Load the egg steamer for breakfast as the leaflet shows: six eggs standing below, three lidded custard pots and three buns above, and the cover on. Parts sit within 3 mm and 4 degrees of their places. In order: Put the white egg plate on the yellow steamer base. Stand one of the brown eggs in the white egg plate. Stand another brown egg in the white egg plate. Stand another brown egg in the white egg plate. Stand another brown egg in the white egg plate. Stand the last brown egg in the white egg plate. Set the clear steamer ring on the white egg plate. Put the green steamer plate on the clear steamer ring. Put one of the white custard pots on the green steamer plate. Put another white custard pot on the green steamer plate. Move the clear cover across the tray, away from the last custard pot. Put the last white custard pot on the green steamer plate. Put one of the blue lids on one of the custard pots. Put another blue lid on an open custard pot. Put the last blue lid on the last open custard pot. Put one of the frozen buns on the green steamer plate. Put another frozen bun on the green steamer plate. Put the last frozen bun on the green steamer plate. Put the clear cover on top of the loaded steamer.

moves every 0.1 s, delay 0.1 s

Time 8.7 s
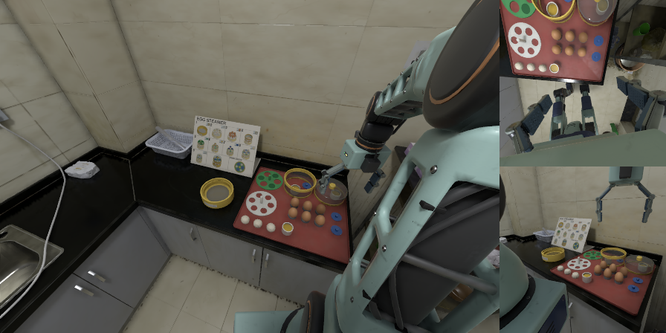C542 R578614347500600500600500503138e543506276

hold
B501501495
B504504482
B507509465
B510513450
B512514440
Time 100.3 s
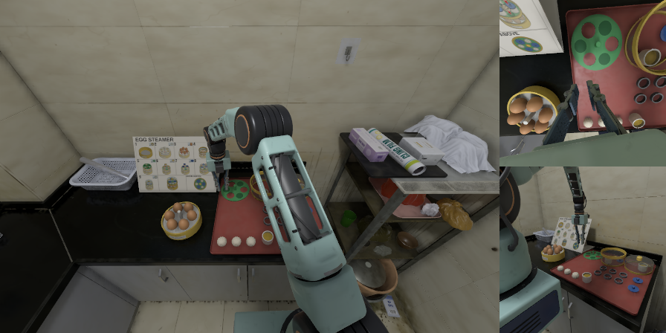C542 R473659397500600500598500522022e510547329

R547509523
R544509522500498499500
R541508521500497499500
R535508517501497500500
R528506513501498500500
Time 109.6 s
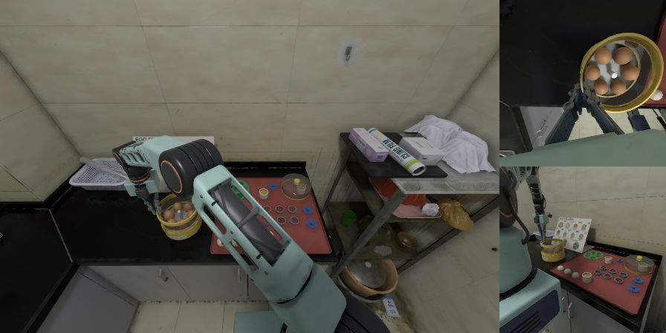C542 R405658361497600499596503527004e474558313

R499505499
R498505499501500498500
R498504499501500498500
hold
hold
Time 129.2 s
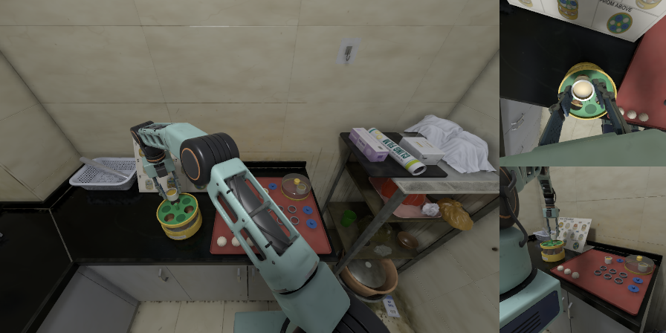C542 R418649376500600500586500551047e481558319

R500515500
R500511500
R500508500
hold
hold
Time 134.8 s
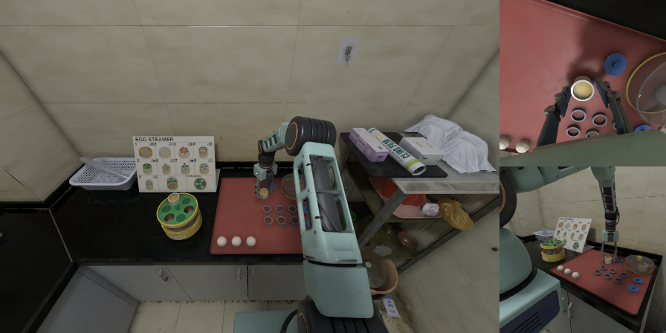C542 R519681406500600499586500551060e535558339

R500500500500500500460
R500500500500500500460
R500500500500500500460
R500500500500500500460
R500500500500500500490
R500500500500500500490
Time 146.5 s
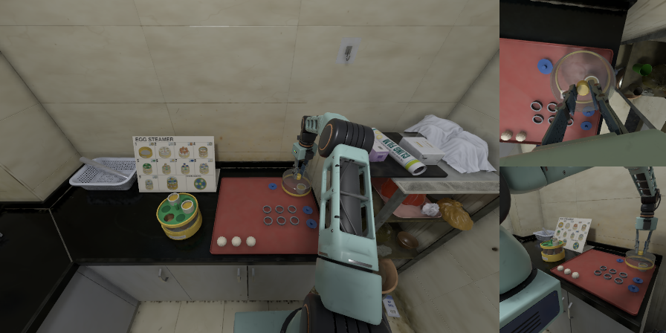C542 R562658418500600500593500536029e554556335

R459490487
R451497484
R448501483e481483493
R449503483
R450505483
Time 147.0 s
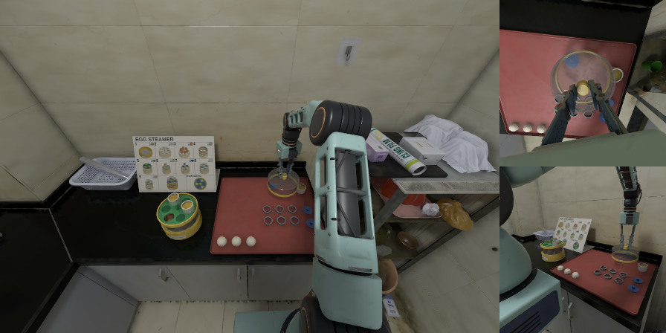C542 R538655410500600500593500536029e543545331

R449507483
R448509483499501500500
R449510483
R450511484
R455513485
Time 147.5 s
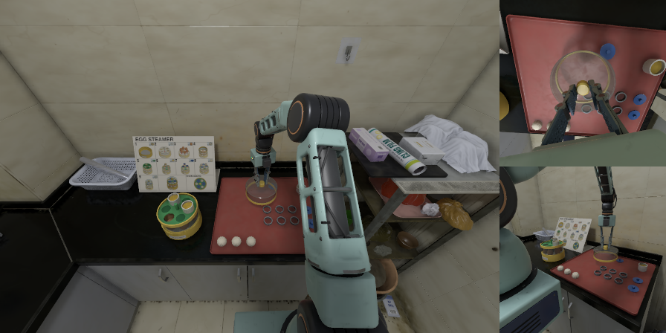C542 R510660400501600499594500535029e529542330

R461515487
R473516491
R488516496
R497515498
R500511500
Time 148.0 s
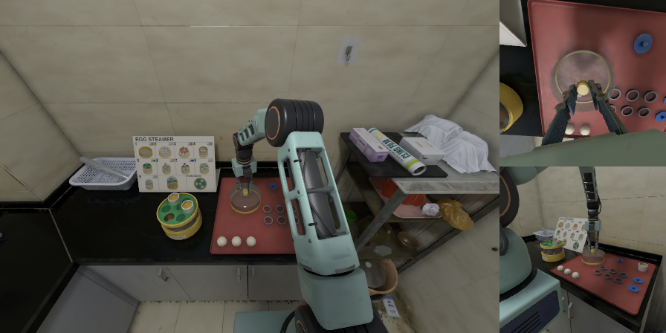C542 R495668395500600499594500535029e522546331

R500506500
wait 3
R500500500
R500499500
hold
R500499500500500500513
hold
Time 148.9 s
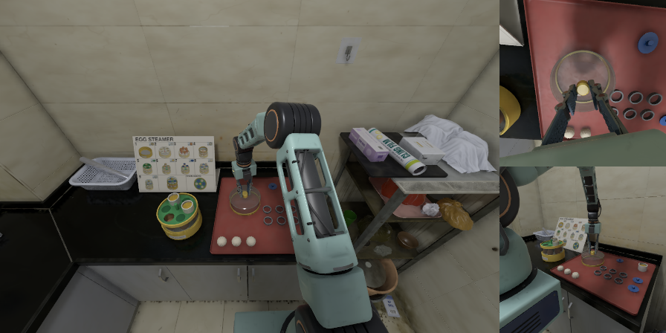C542 R495670395500600499594500535029e522547332

hold
hold
hold
R501495500
R501488500
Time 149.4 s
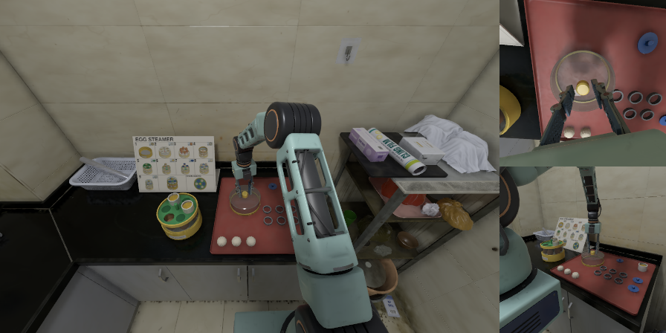C542 R495670395500600499594500535042e522546331

R501480500
R505476501500501500517
R520480505500504500500
R536487509500506500500
R547497512500509500500
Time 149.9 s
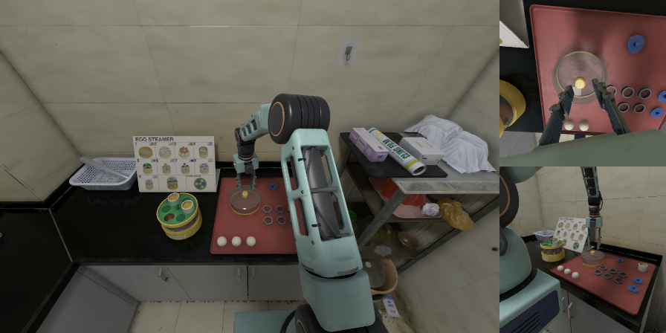C541 R499660397500600499594500533051e525541329

R550503514500510500500
R551506514500511500500
R552508514500511500500
R553510513500511500500
R551511513501511500500
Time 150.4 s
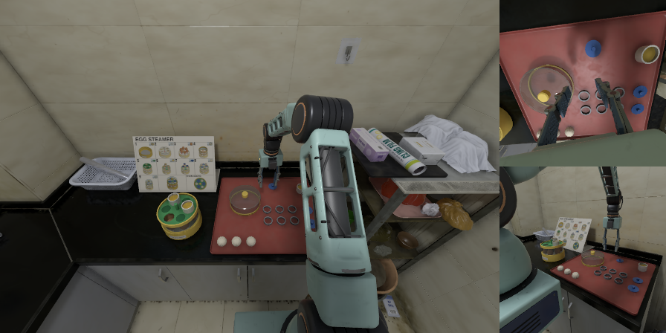C542 R529662404500600499599501512059e539546332

R552512514501511499500
R551513514501511499500
R550514513500511500500
R547513512500511500500
R541511511501511499500
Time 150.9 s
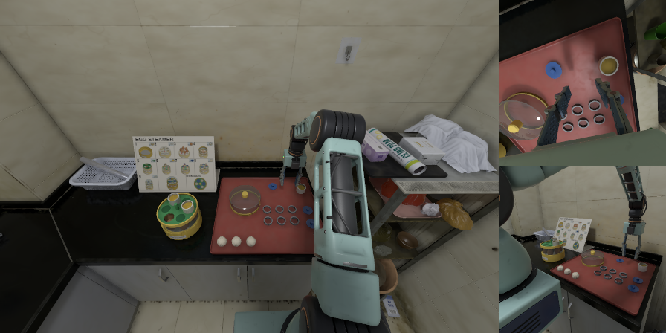C542 R557669412499600499600501491059e551557336

R531509508501510499500
R520506505501508499500
R511504503501505499500
R505502502500503500500
R503501501500501500500
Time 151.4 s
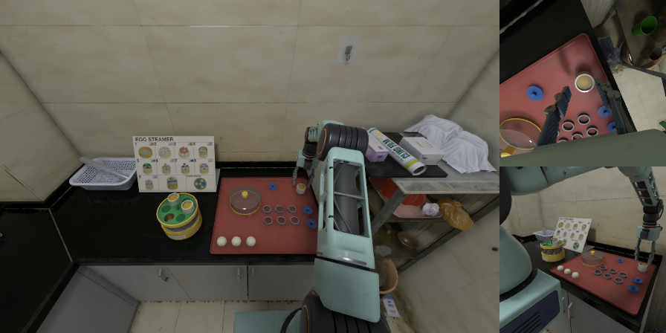C542 R569673415500600500597500476059e555563338

hold
hold
hold
hold
hold
R500504500
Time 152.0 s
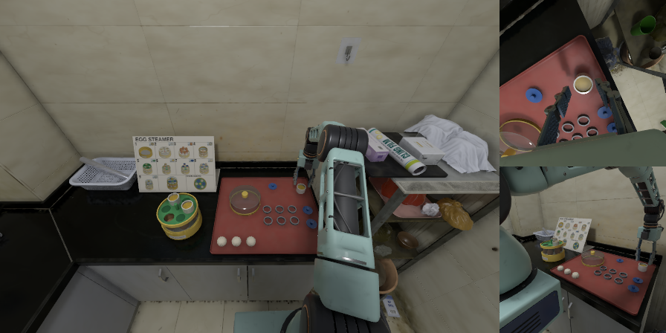C542 R570673415500600500597500476059e555563338

R501509499
R501515499
R501518499
R500515500
R500509501
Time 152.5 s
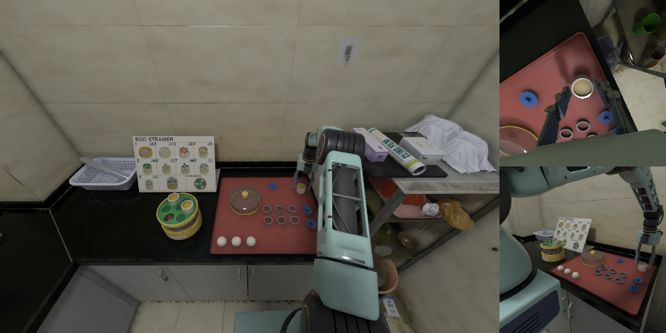C542 R570680415500600500597500476059e556567339

R500504500
hold
R500500500
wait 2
R500500500500500500460
R500500500500500500460
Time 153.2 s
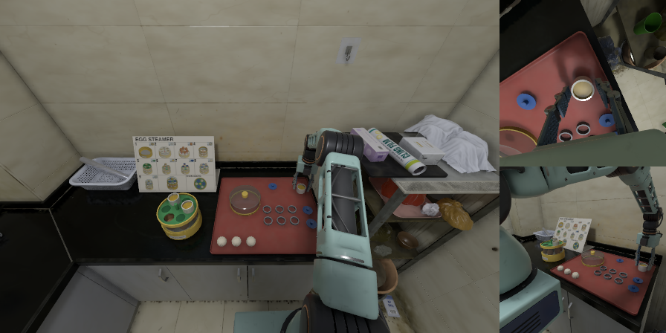C542 R570681415500600500597500476059e556568340

R500500500500500500460
R500500500500500500460
R500500500500500500490
R500500500500500500490
R500497500500500500490
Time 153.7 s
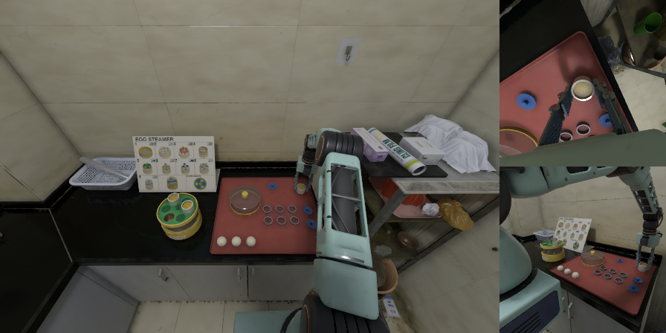C542 R570681415500600500597500476047e556568340

R500491500
R497483499
R491477496
R479474492500501500500
R465476486e485467489
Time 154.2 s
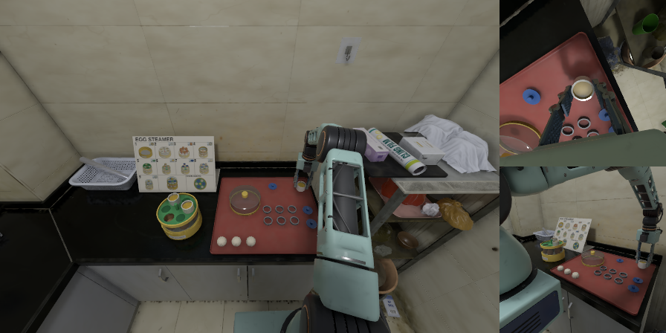C542 R568675414500600501597500476046e554563338

R456479483499501500500
R452481482499502500500
R450483481499503500500
R451485481499503500500
R451486481500502501500
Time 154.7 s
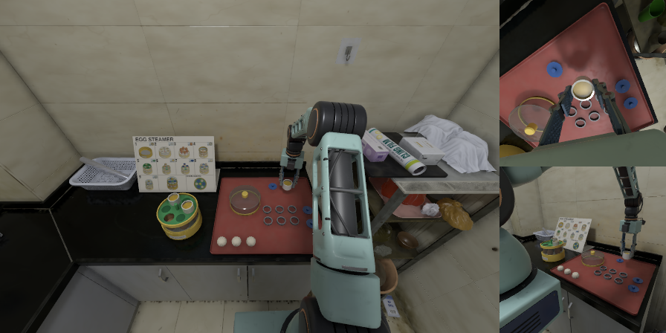C542 R545664405501600501596499473046e543545331

R452486481500502501500
R451486481499503500500
R451487481499503500500
R449488480499503500500
R450488480
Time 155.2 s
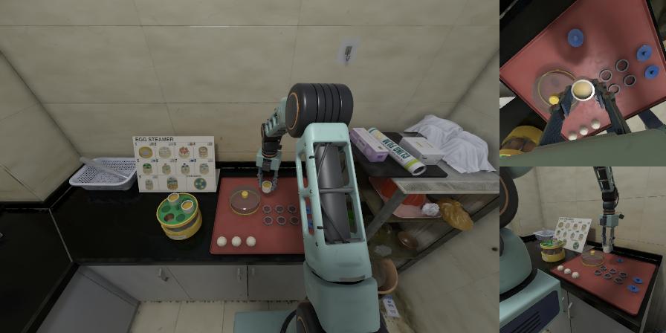C542 R518656395501600501595500468046e529535324

R451488481500502500500
R450488481500503501500
R451489481499503501500
R449489481499503500500
R451490482500502500500
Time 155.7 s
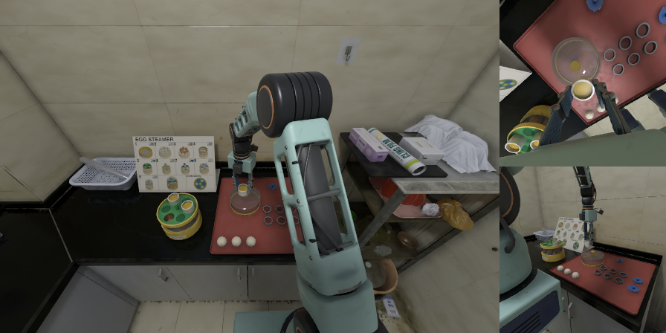C542 R488649383501600500593499462046e513529315

R449490480500502500500
R450490480500503501500
R450491481500503501500
R449492481500502500500
R449492481500502500500
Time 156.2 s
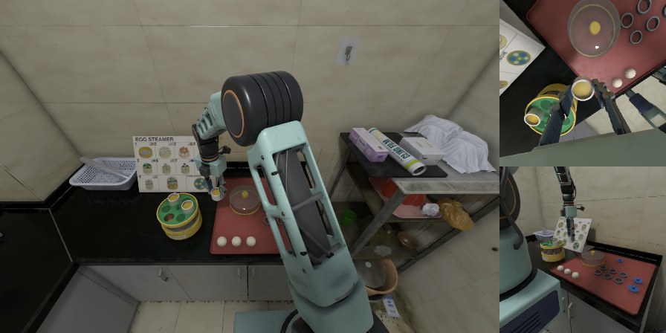C542 R460644372500600500591500458046e501529309

R449493480500503500500
R450493480500503501500
R450494481500502501500
R451496481500502500500
R457499483500502500500
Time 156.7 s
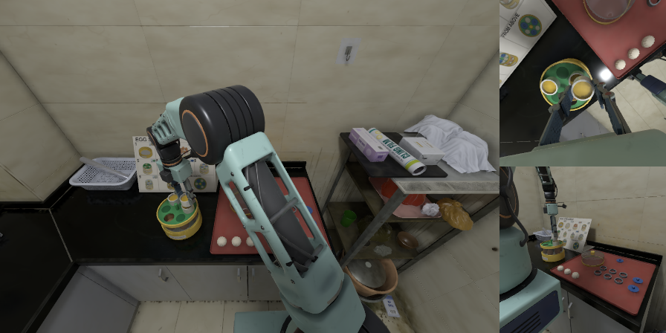C542 R433640361501600500589499454046e487534305

R464502486500502501500
R474504490500502501500
R485505494
R494504498
R498502500
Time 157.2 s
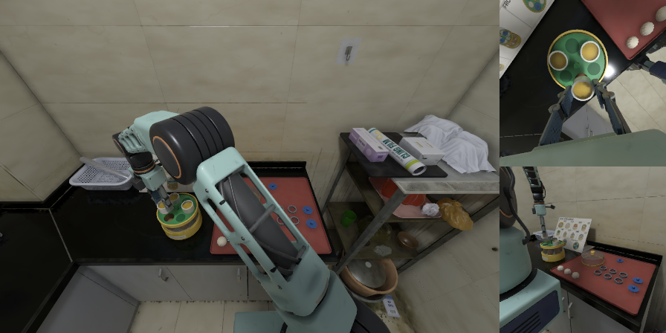C542 R418642356501600500587499451046e481539304

hold
hold
hold
hold
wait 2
R500506500
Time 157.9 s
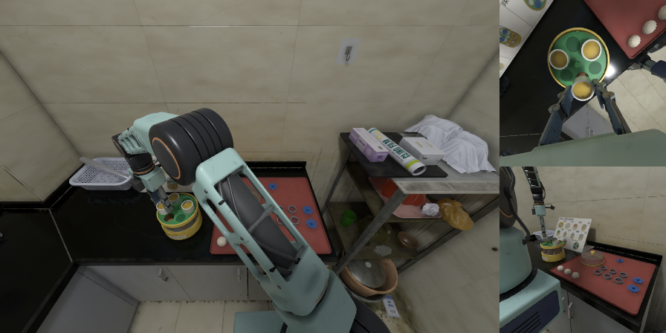C542 R418642356500600500587500451046e480540304

R500512500
R500520500e498507506
R500524500e498509507
R501522500
R500516500
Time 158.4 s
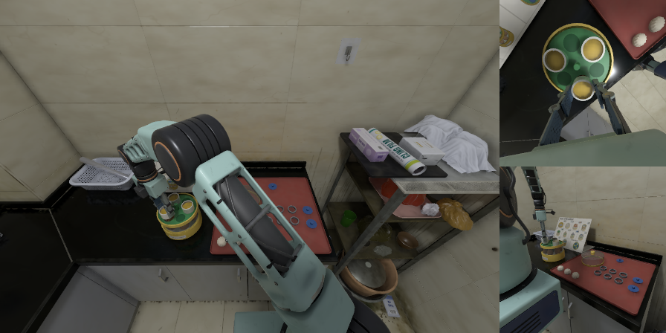C542 R418652355501600500587499451046e479543306

R500509501
R500507500
hold
R500501500
hold
hold
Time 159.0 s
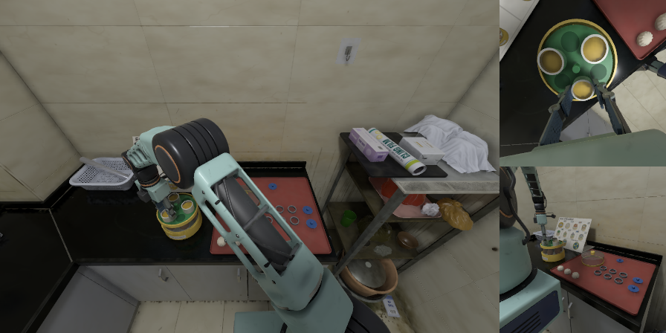C542 R418656356500600500587500451046e478545307

R500501500500500500510
hold
hold
hold
R500496500
R500491500
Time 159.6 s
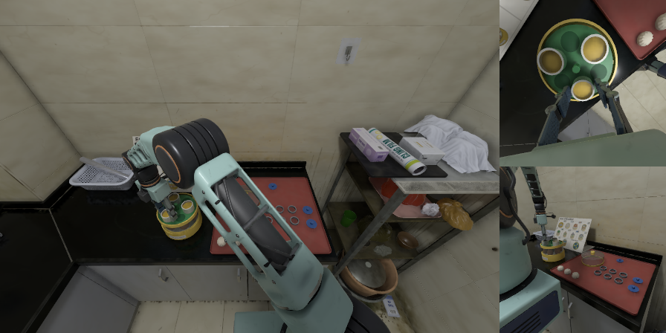C542 R418656356500600500587500451057e478545307

R500484500
R500478500
R504475503
R512477507
R523485513500499500469
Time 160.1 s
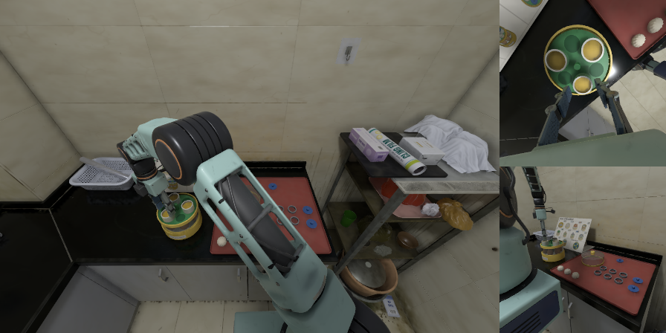C542 R418647356500600500587500451057e481541306

R535493520500497500500
R543500525500496500500
R545504526500495500500
R544506526500494499500
R544507526500494499500
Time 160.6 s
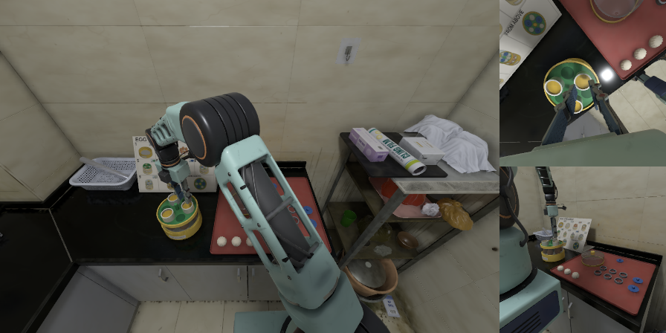C542 R437644367500600500590501456025e491535309

R545509527500494500500
R545510526500494500500
R544510525500495500500
R544511525500495499500
R545512526500494499500
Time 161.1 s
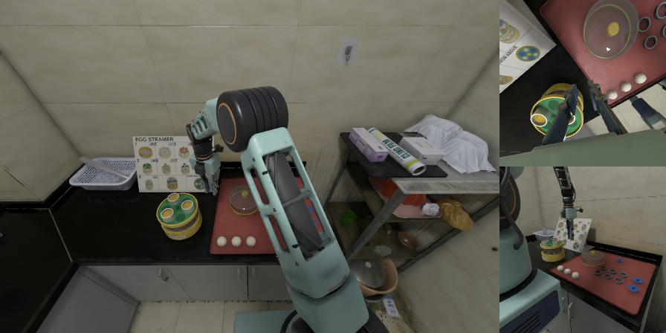C542 R464649383500600500595500467026e505536318

R544513526500494500500
R544513526500494500500
R544514526500494500500
R544514526500494500500
R543515525501494500500
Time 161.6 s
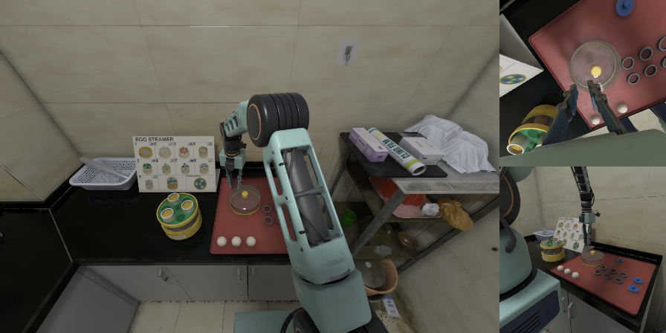C542 R489656397500600499598500479026e517543328

R542516524501495500500
R543517525501495500500
R541518525500494500500
R542519524500494500500
R541520523501494500500
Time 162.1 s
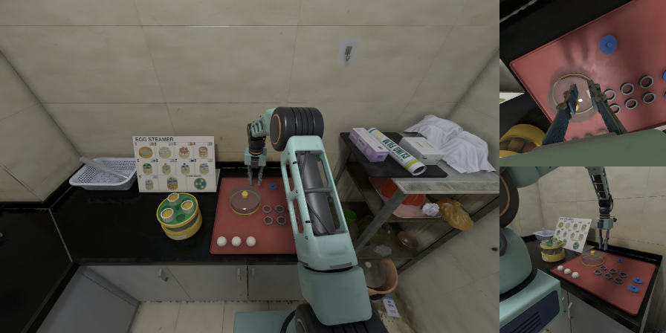C542 R512666411500600499599500490026e529555337

R539520523501494500500
R534519521501495499500
R527517516501495499500
R519513511501496500500
R512508507
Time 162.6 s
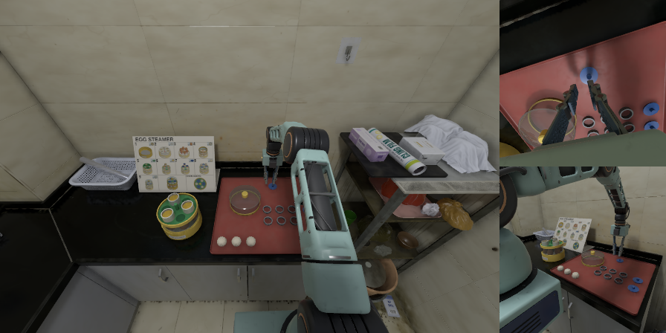C542 R530676421500600500600500500026e537569342

R506504504
R502502502500499499500
R501501501
hold
hold
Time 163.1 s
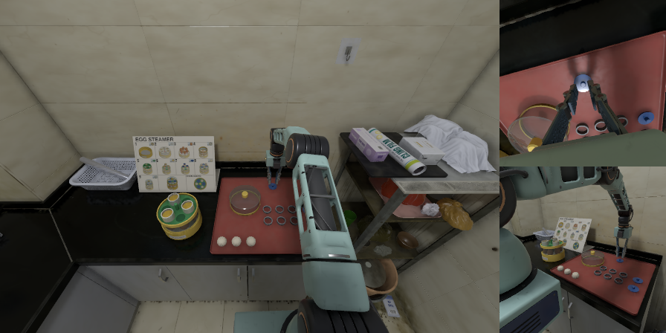C542 R533678423500600500600500502026e537572343

hold
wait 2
R500506500
R501512499
R501513499
R500510500
